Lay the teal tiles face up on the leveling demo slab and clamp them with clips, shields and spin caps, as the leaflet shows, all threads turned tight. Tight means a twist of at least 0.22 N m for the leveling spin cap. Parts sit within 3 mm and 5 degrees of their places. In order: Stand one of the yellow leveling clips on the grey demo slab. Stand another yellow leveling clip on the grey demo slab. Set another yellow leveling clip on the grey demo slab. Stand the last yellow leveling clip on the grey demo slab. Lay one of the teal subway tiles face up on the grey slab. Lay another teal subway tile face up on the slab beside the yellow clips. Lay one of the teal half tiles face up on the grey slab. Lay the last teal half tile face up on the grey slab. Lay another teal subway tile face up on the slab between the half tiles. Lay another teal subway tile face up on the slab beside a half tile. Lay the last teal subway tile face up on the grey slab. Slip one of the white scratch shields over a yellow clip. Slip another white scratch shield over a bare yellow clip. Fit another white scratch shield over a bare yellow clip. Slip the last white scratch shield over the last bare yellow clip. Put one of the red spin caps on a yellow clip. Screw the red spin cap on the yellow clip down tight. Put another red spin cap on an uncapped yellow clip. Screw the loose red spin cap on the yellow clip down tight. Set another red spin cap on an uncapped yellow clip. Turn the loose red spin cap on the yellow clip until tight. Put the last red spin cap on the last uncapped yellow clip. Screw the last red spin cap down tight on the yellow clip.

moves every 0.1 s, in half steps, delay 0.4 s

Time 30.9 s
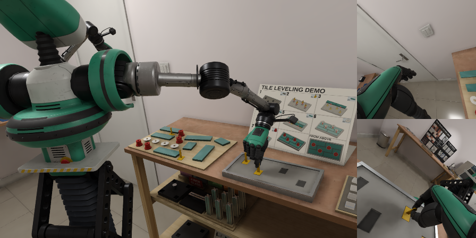C519 R561629453487599490435484426000t515538624i517555626m507545563r490543556l478542551e524542439 L408533585500600500481500402096t515512623i521394624m504394625r487393622l472396602e338534535

R500494500t499497501i499502500m500499504r500498507l501499505
R500470500m500497505r500499504l501499504
R496446503t500498500i500501500m500499504r500501503l500500503
R475442515502498498500r500500502l500500502
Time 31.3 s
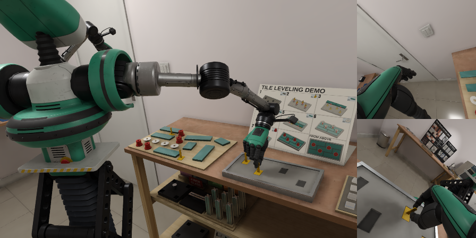C519 R561629453487599490435484426003t516535624i516560626m507545566r490542558l478541553e524542439 L408533585500600500481500402096t515512623i521394624m504394625r487393622l472396602e338534535

R449452531502498498500r500500502
R426470549504496497500m499501502
R412486558504496497500r500499501l501500501
R405494564504496497500r500499501
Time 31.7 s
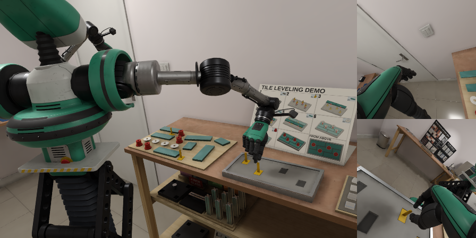C519 R561622454488599490435484426005t515532625i515562626m507543572r490542563l478540558e525539437 L408533585500600500481500402096t515512623i521394624m504394625r487393622l472396602e338534535

R405496564504498497500l501499501
R405496564504496497500
R404498562505496497500
R404498562505496497500
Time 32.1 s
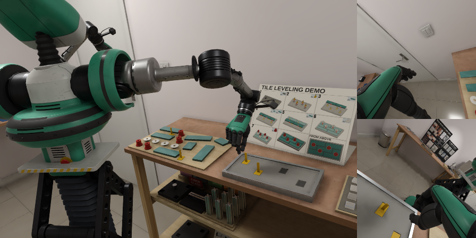C519 R545617464491599491436488424006t515532625i516562626m506544574r490541565l478540559e524532431 L407533585500600500481500402096t515512623i521394624m504394625r487393622l472396602e338534535

R404500562504496497500
R405500564504496497500
R405500564506496499500
R406502562506496499500e501524547
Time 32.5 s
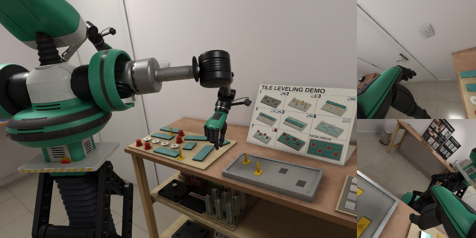C519 R526616477495600494438492422006t515532625i516562626m506544574r490540566l479539560e524532431 L408533585500600500481500402096t515512623i521394624m504394625r487393622l472396602e338534535

R406504562505496497500e497528556
R409502563505496495500
R411506556
R437516541504498499500
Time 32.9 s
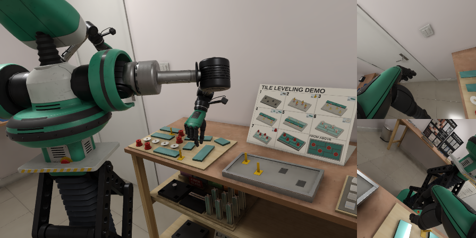C519 R507617490497600497441496420006t515532625i516562626m506544574r490540566l479539560e525537438 L408533585500600500481500402096t515512623i521394624m504394625r487393622l472396602e338534535

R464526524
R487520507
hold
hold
